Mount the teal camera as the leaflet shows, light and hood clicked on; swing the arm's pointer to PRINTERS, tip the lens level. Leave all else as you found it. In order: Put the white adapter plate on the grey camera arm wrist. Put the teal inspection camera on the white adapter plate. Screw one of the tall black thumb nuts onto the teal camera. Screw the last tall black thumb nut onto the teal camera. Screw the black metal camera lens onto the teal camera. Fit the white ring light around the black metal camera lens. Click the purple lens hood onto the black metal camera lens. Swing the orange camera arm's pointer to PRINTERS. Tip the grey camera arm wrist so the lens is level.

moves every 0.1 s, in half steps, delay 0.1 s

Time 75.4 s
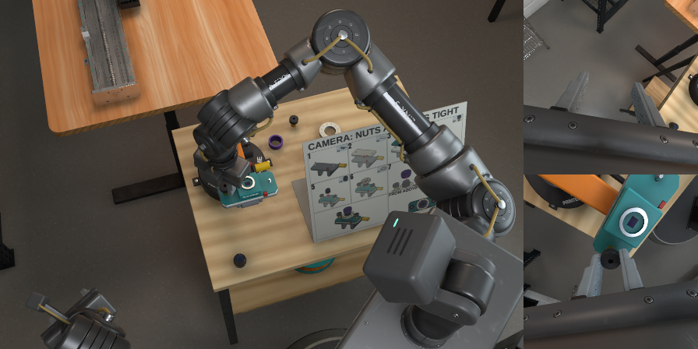C561 R478765389500600500581500441025e532677414 L412741316454577544569500572060e430672228

R501500501501624499500e500490494
R501500501501626499500e499494496
R501500501501622499500
R501500501500604500500
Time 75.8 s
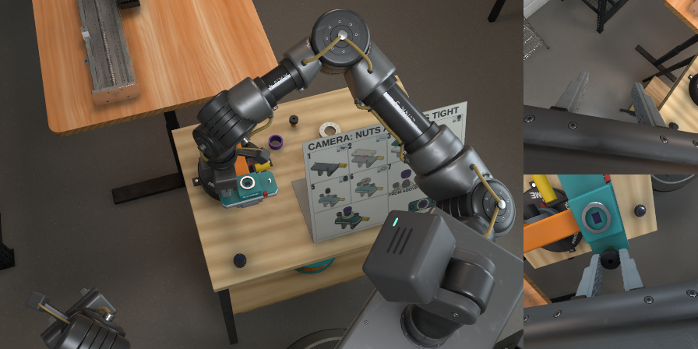C561 R478766389500600500508500400025e532677414 L412741316454577544569500572060e430672228

R501500501500578500500
R501500501500546500500
hold
hold
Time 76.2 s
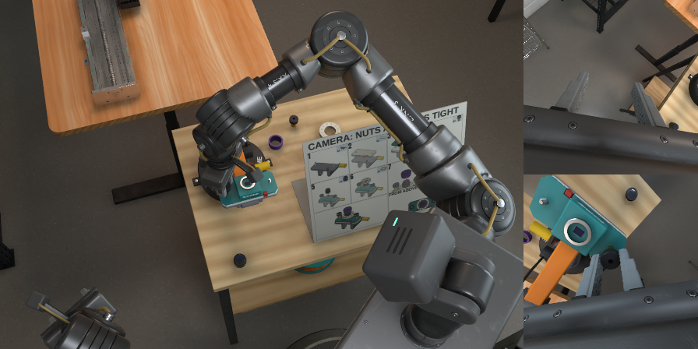C561 R478766389500600500462500407025e531680415 L412741316454577544569500572060e430672228

hold
R501500501500490500512
R501500501500474500500e501488493
R501500501500438500500
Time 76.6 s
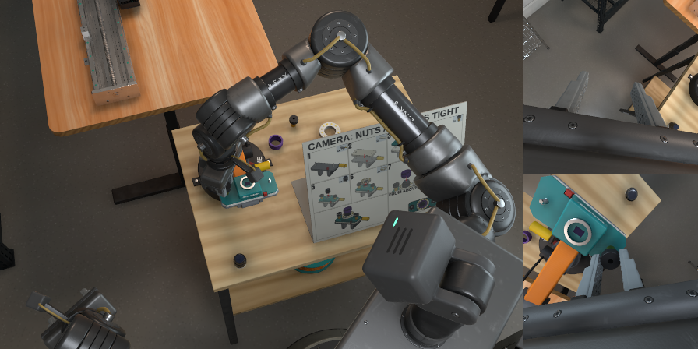C561 R478766389500600500466500406028e532680415 L412741316454577544569500572060e430672228

R501500499500402500500
R500500497500380500500
R501500499500374500500e501474487
R500498500500374500500
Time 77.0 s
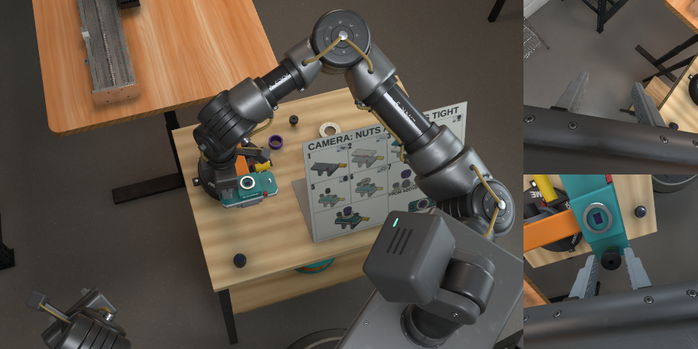C561 R478766389500600500531500405037e532677414 L412741316454577544569500572060e430672228

R500498500500376500500
R500500500500376500500
R501500501500374500500e501476484
R500500500500374500500
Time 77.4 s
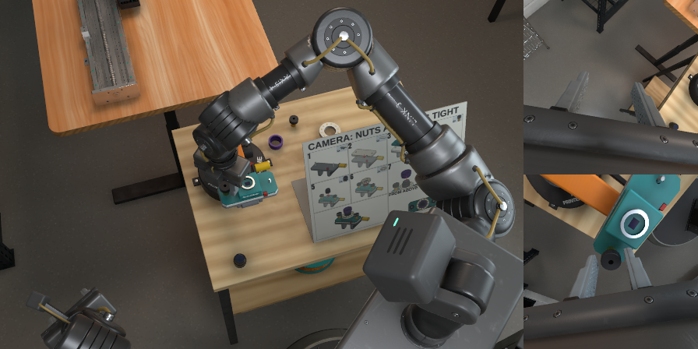C561 R478766389500600500593500462037e532672411 L412741316454577544569500572060e430672228

R501498499500376500500
R500498500500376500500e501476482
R500500500500376500500
R500500500500374500500e500490492
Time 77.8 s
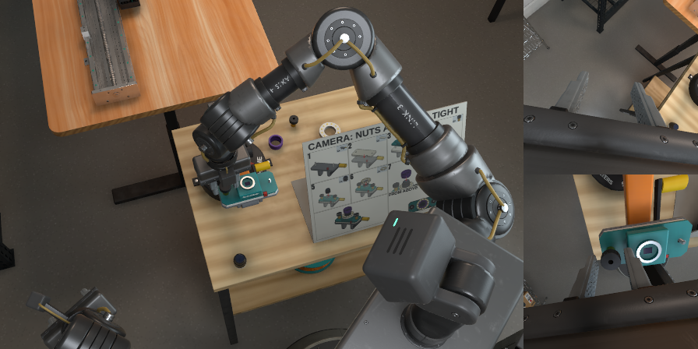C561 R478766389500600500589500546037e532667408 L412741316454577544569500572060e430672228

R501500499499376501500
R501500501499374501500e501502504
R501500501500374500500e500502500
R500500500500376500500e499504501
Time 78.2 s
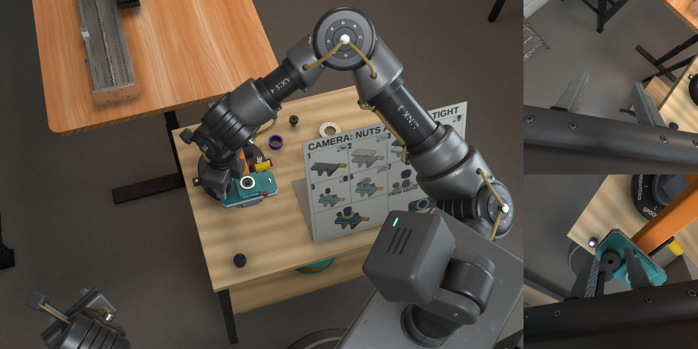C561 R479766389500600500523500597037e532666406 L412741316454577544569500572060e430672228

R500500500500376500500e499500499
R500498500500376500500e499502501
R500500500500376500500
R500500500500374500500e500502500
